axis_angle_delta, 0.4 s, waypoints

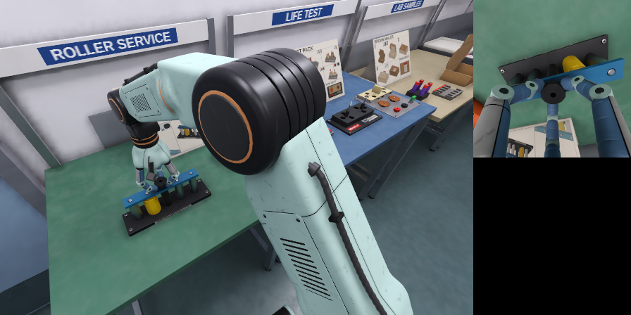R 512 113 121, 0 0 -100, 72 69 0, 30, tips 0 -21 146, 21 11 146, -20 13 146. Base. Camera 46 164 605, 61 -41 -68, -56 -83 0

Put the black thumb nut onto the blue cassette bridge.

position: 0.0 0.3 -0.1; rotation: 0.00 0.00 -1.00 49.2; gripper: 1.5; thumb: 0.0 1.1 -0.5; index: -1.7 -0.7 -0.8; middle: 1.6 -0.9 -0.8
base: 0.0 0.0 0.0
